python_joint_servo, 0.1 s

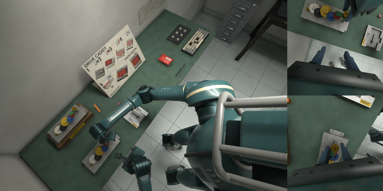R joints 56 19 -54 77 -127 103 143, 527 -126 92, -1 -2 -100, -99 17 1, 33. L joints 50 17 -64 115 -140 97 43, 408 -20 140, 32 -23 -92, -57 -82 1, 59. Torso joints 433. Base. Camera 319 9 961, -1 -41 -91, -100 6 -2
right.servo_j([0.974, 0.335, -0.949, 1.347, -2.225, 1.795, 2.503])
right.gripper.move(0.033)
left.servo_j([0.866, 0.294, -1.124, 2.005, -2.436, 1.693, 0.744])
left.gripper.move(0.059)
torso.move(0.433)
base.move(0.000, 0.000, 0.000)

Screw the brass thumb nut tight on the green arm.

right.servo_j([1.016, 0.360, -1.024, 1.346, -2.159, 1.755, 2.075])
